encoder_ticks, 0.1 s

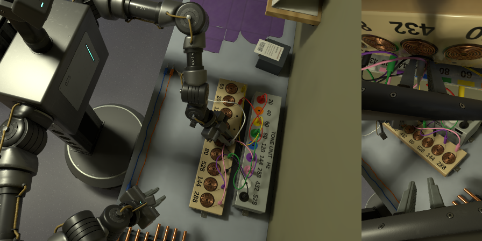R joints 106 74 -92 127 -55 10 95, 479 -303 212, 38 55 -75, 82 -57 0, 22. L joints 98 1 -124 87 -40 -36 -23, 673 -14 57, 72 -19 -66, 26 96 0, 22. Torso joints 668. Base. Camera 572 -389 1138, -9 35 -93, 97 26 0
3249,2893,999,3493,1419,2166,3127,22,3163,2058,643,3041,1592,1636,1789,22,668,0,0,2048

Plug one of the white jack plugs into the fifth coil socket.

3249,2894,999,3493,1419,2167,3127,22,3175,2063,654,3056,1574,1642,1801,32,668,0,0,2048
